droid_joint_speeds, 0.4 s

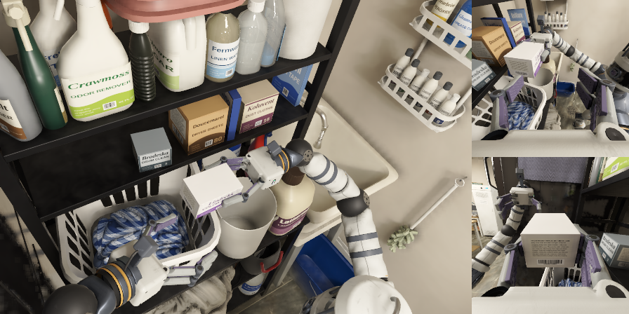R joints 127 24 121 76 146 45 -36, 403 77 1331, -2 100 7, 100 2 7, 68. L joints 164 52 99 64 -27 -93 156, 312 198 1360, 23 -90 -37, -97 -22 -5, 94. Torso joints 403. Camera 50 352 1989, 48 -41 -78, -53 -84 12

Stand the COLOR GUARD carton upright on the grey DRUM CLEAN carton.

[0.61, 0.13, -0.67, 0.25, -0.53, -0.53, 0.83, 0.50, 0.01, 0.03, 0.00, 0.02, 0.01, -0.01, 0.01, 0.22, 0.000]
